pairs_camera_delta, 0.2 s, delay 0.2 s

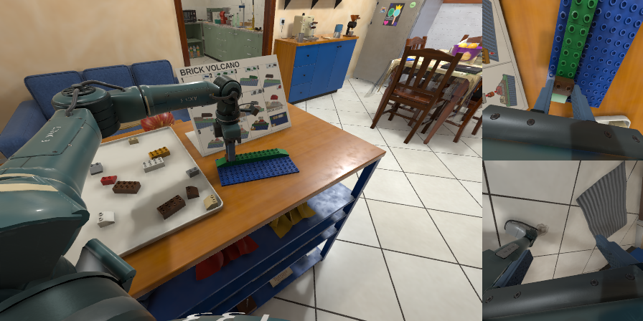R 281 806 292, -22 94 27, 21 32 -93, 110. L -35 -23 646, 1 77 64, 26 61 -75, 31. Base. Head 30 39. Camera 1293, 0 -78 -63

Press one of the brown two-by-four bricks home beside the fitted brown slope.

R: position x=+0 y=+0 z=+0 | L: position x=+0 y=-1 z=-1 grip=+17 | base forward=+0 left=+0 turn_left=+0.0
